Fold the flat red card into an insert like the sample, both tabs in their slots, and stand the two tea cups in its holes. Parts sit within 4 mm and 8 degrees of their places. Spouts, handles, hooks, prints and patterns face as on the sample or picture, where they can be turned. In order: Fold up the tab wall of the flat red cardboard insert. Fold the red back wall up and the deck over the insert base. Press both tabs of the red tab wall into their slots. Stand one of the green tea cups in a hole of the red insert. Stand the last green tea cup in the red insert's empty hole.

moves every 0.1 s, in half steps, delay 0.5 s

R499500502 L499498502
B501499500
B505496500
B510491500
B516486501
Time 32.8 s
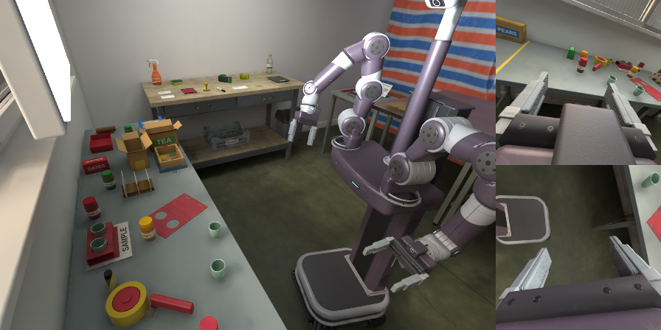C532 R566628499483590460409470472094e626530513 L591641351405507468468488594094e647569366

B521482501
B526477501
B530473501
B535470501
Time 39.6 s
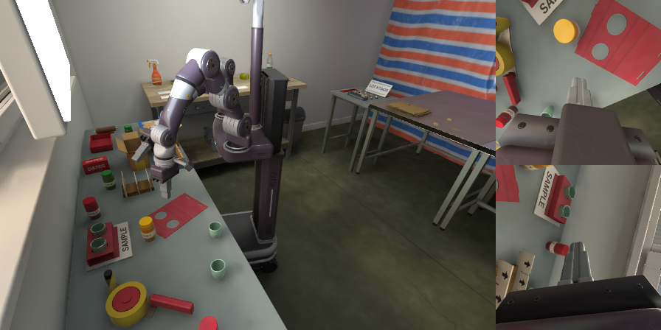C532 R396636464457549424491414450000e455582564 L432648428493599490539512591000e469541471

R562576497512486489500 L451562516498510506500
R540544500506492494500 L470538509
R520518502503496497500 L488514505
L497500503497500503500
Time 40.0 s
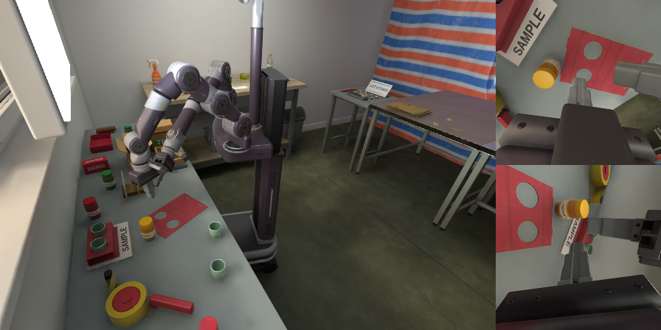C532 R418662452480558421491419442000e456593552 L411662440503600501556497583000e448555469

L501498503
hold
hold
hold
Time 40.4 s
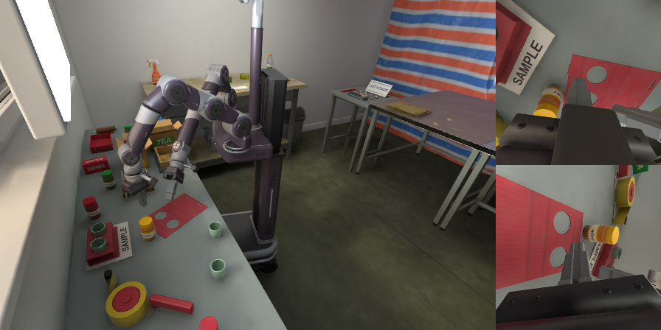C532 R427674451488564424490423437000e456596548 L404672443501600501559498580000e442562468

hold
R503496505 L503496503
R503494505 L503494503
hold
R501498503
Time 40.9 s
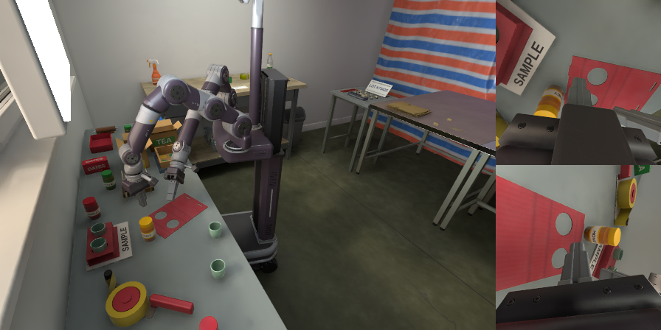C532 R428674452489564424490423436000e456596548 L403672443500600500559500580000e442562468

hold
R502500501
R499510496500508500500 L500502500
R495524488500520500500 L501506498
R490544480500534500500 L499514496
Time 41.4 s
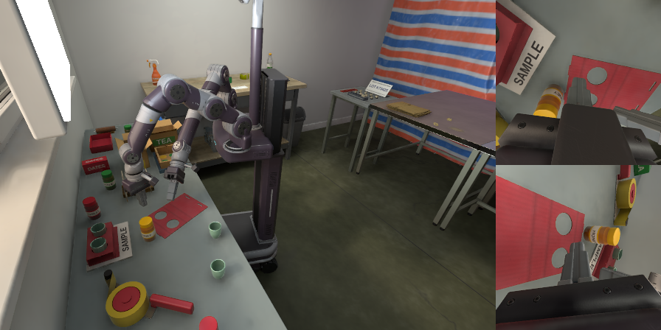C532 R428673452489564424490423436000e456596548 L404671443500600500559500580000e442562469

R488562477500546500500 L500518494
R491560482500544500500 L499522491
R494542492498532499500 L499522491500502500500
R496528499497518501500 L500524494
R501522503 L497522495
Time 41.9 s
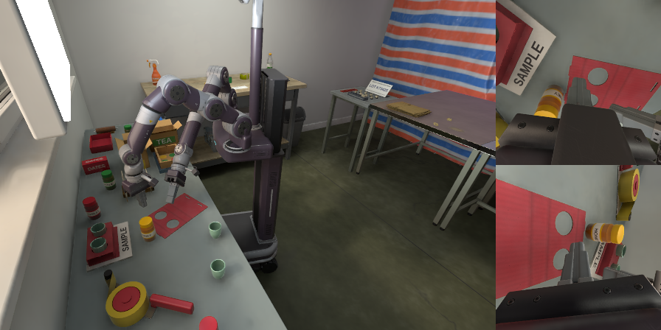C532 R426679449479565427482424438000e458603546 L403673442500600500559500580000e441563468

R501518503 L499524496
R499518504 L497522495
R494514513 L499524496
R488514524 L497524495
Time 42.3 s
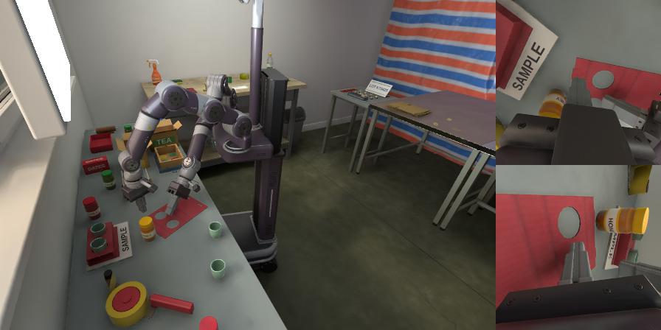C532 R425689446463565433468424444000e462614542 L403678440500600500560500580000e440566466

R480514538 L499526496500502500500
R473514546 L500522500
R470514547 L499518502
R471514537 L498512499
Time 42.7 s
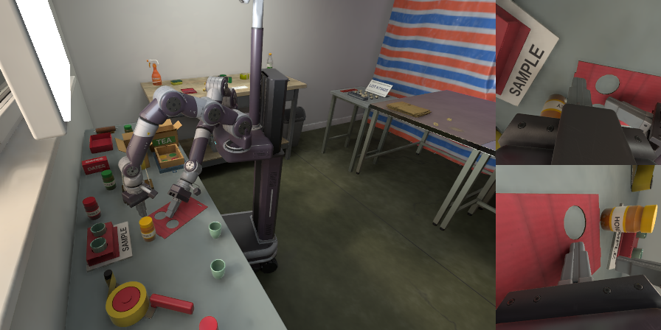C532 R424691446462563433468423445000e462617542 L402684439500600500560500580000e438572464

R475514526 L498514499
R481516513 L498518499
R486516504 L498518499
R489518501 L498516499
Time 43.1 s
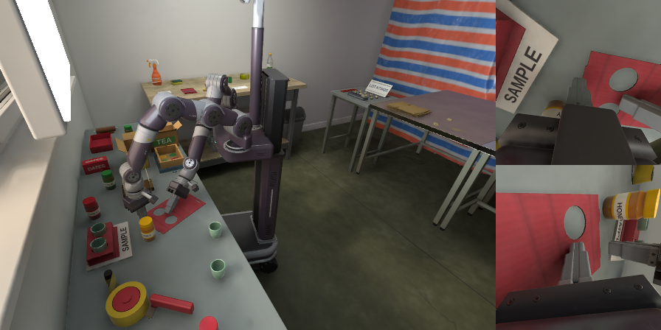C532 R421691453462563433468423445000e461616546 L403688438500600500561500579000e437576462

L497514501
R489518501 L497512501
hold
hold
